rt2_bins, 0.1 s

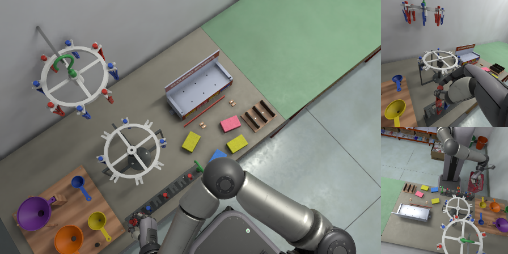R 434 143 212, 59 32 -74, 48 -88 0, 3, tips 13 28 104, 14 51 105, 5 37 57, -8 35 51. Base. Camera 331 9 1092, 21 -20 -96, -70 -72 0

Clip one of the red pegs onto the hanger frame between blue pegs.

0 138 115 136 128 128 116 255 128 128 128 128 128 128 128 128 128 128 128 128 128 128 128
